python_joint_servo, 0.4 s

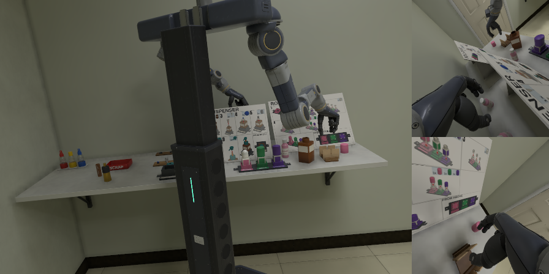R joints 39 21 -45 81 -5 -66 35, 545 -283 125, -3 1 -100, 89 -45 -3, 56, tips 15 11 124, 24 82 125, 6 82 125, -10 41 66, -21 39 60. L joints 47 92 -123 76 -41 32 118, 542 205 224, 1 0 -100, -50 87 -1, 50, tips 16 -14 124, 24 -79 125, 6 -79 125, -10 -40 66, -21 -39 60. Torso joints 750. Base. Camera -987 -716 532, 77 59 -24, 58 -80 -12
right.servo_j([0.676, 0.369, -0.779, 1.411, -0.094, -1.156, 0.619])
right.gripper.move(0.056)
right.move_thumb(0.015, 0.011, 0.124)
right.move_index(0.024, 0.082, 0.125)
right.move_middle(0.006, 0.082, 0.125)
right.move_ring(-0.010, 0.041, 0.066)
right.move_little(-0.021, 0.039, 0.060)
left.servo_j([0.818, 1.601, -2.139, 1.333, -0.718, 0.564, 2.052])
left.gripper.move(0.050)
left.move_thumb(0.016, -0.014, 0.124)
left.move_index(0.024, -0.079, 0.125)
left.move_middle(0.006, -0.079, 0.125)
left.move_ring(-0.010, -0.040, 0.066)
left.move_little(-0.021, -0.039, 0.060)
torso.move(0.750)
base.move(0.000, 0.000, 0.000)

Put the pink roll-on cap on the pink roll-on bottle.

right.servo_j([0.658, 0.589, -0.755, 0.964, 0.219, -0.814, 0.290])
right.move_thumb(0.014, 0.012, 0.124)
right.move_index(0.023, 0.082, 0.125)
right.move_ring(-0.010, 0.040, 0.065)
left.servo_j([0.819, 1.602, -2.139, 1.335, -0.718, 0.564, 2.052])
left.move_index(0.024, -0.080, 0.125)
left.move_little(-0.021, -0.039, 0.059)
